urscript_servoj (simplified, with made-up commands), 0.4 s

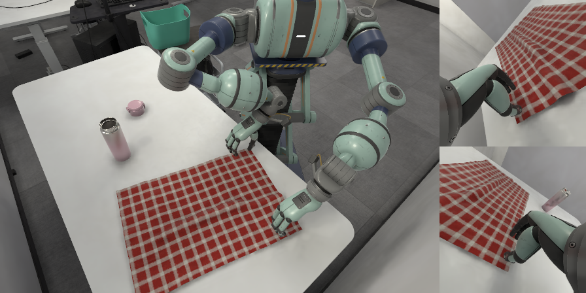R joints 96 37 -115 132 69 -108 167, 395 -212 42, 1 -1 -100, 34 -94 1, 41, tips 15 19 124, 21 75 125, 4 75 125, -12 76 122. L joints 77 0 -80 49 84 -51 -29, 668 -112 37, 12 3 -99, -34 94 -1, 41, tips 15 -19 125, 21 -75 125, 4 -75 125, -12 -75 122. Torso joints 259. Camera 960 -335 740, -64 5 -77, 5 100 2
right: servoj([1.6803, 0.6504, -2.0065, 2.3115, 1.2050, -1.8795, 2.9072])
right: rq_move(146)
right: set_thumb([0.015, 0.019, 0.124])
right: set_index([0.021, 0.075, 0.125])
right: set_middle([0.004, 0.075, 0.125])
right: set_ring([-0.012, 0.076, 0.122])
left: servoj([1.3408, 0.0030, -1.3987, 0.8534, 1.4631, -0.8900, -0.5001])
left: rq_move(146)
left: set_thumb([0.015, -0.019, 0.125])
left: set_index([0.021, -0.075, 0.125])
left: set_middle([0.004, -0.075, 0.125])
left: set_ring([-0.012, -0.075, 0.122])
set_torso([0.259])

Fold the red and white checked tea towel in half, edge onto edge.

right: servoj([1.6403, 0.6332, -2.0249, 2.2857, 1.1617, -1.8642, 2.9183])
right: rq_move(147)
right: set_thumb([0.015, 0.019, 0.125])
right: set_index([0.021, 0.075, 0.126])
right: set_ring([-0.012, 0.075, 0.122])
left: servoj([1.3096, -0.0101, -1.3942, 0.8156, 1.4578, -0.8672, -0.5376])
left: set_thumb([0.015, -0.018, 0.125])
left: set_index([0.021, -0.075, 0.126])
left: set_middle([0.004, -0.074, 0.125])
left: set_ring([-0.012, -0.076, 0.122])
